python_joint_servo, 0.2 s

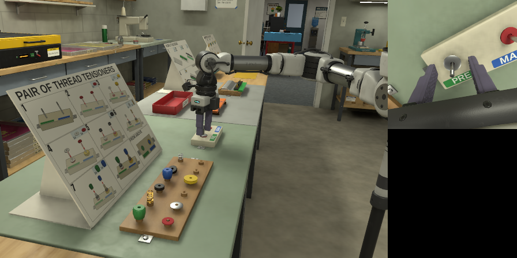R joints 85 93 -89 95 -87 91 -138, 669 -329 46, 1 0 -100, -54 -84 0, 49. Torso joints 562. Camera 781 711 399, -7 -94 -32, -100 7 3
arm.servo_j([1.486, 1.621, -1.546, 1.656, -1.523, 1.582, -2.404])
arm.gripper.move(0.049)
torso.move(0.562)

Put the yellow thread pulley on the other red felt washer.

arm.servo_j([1.469, 1.666, -1.502, 1.676, -1.474, 1.621, -2.362])
arm.gripper.move(0.048)
